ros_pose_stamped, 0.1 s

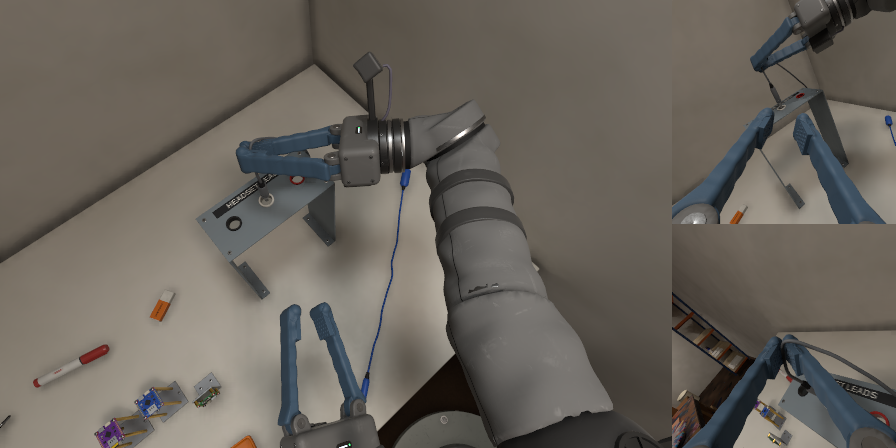R 756 -302 378, 88 45 -14, 34 -81 -47, 0. L 604 -169 316, 65 -76 -3, -64 -52 -56, 25. Camera 536 -119 785, 18 -34 -92, -89 -46 0
right_pose: {position: {x: 0.7561, y: -0.3022, z: 0.3777}, orientation: {x: -0.754, y: 0.008, z: -0.581, w: 0.305}}
right_gripper: {position: 0.0000}
left_pose: {position: {x: 0.6043, y: -0.1689, z: 0.3158}, orientation: {x: 0.533, y: -0.479, z: 0.691, w: 0.096}}
left_gripper: {position: 0.0247}

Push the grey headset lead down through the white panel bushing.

right_pose: {position: {x: 0.7561, y: -0.3021, z: 0.3778}, orientation: {x: -0.754, y: 0.008, z: -0.581, w: 0.305}}
left_pose: {position: {x: 0.6042, y: -0.1689, z: 0.3158}, orientation: {x: 0.533, y: -0.479, z: 0.691, w: 0.096}}
